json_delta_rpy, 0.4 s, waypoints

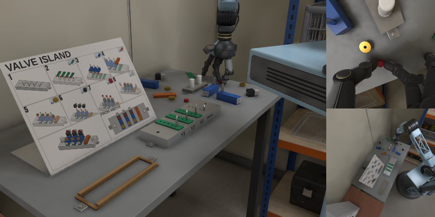R 746 -90 23, 1 1 -100, 100 -1 1, 13, tips 0 -20 175, 30 106 171, 0 17 177, -30 105 171. Base. Camera -406 702 460, 84 -37 -39, -40 -91 -1

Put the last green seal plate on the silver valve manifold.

{"arm": {"position": {"x": -0.4, "y": -0.5, "z": 0.9}, "rotation": {"roll": 0.0, "pitch": 0.1, "yaw": 0.0}, "grip": 0.10, "thumb": {"thumb_x": 0.0, "thumb_y": -0.7, "thumb_z": 0.1}, "index": {"index_x": 0.0, "index_y": 0.3, "index_z": -0.1}, "middle": {"middle_x": 0.0, "middle_y": 1.2, "middle_z": 0.2}, "ring": {"ring_x": 0.0, "ring_y": 0.1, "ring_z": -0.1}}, "base": {"forward": 0.2, "left": 0.0, "turn_left": 0.0}}
